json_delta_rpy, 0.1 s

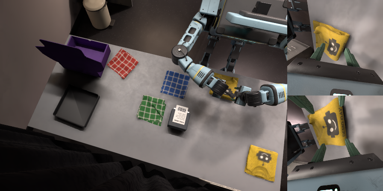R 493 -51 894, -36 18 -92, 93 -3 -37, 63. L 499 55 897, -38 -19 -90, 92 -5 -38, 63. Base. Camera 1027 -341 2142, -28 -12 -95, -28 96 -4

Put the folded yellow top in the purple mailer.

{"right": {"position": {"x": 3.3, "y": 0.1, "z": -5.8}, "rotation": {"roll": -0.1, "pitch": 3.5, "yaw": -0.1}}, "left": {"position": {"x": 3.9, "y": 0.1, "z": -6.2}, "rotation": {"roll": 0.3, "pitch": 3.1, "yaw": -0.2}}}
